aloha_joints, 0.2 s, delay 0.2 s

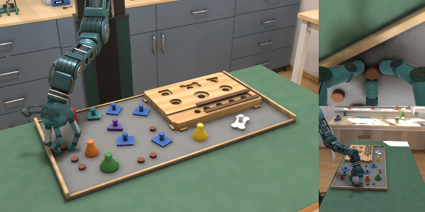R joints 29 27 65 -16 -55 -154, 518 -269 24, 0 0 -100, -64 76 0, 27, tips 0 -22 152, 19 11 152, -19 11 152. Torso joints 756. Base. Camera 1495 -284 699, -82 28 -50, 33 94 -2
[0.500, 0.467, 1.137, -0.287, -0.960, -2.685, 0.18, 0.000, -0.022, 0.152, 0.019, 0.011, 0.152, -0.019, 0.011, 0.152, 0.756, 0.000, 0.000, 0.000]

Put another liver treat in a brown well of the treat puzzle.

[0.500, 0.467, 1.131, -0.288, -0.953, -2.682, 0.12, 0.000, -0.018, 0.152, 0.015, 0.009, 0.152, -0.015, 0.009, 0.152, 0.756, 0.000, 0.000, 0.000]
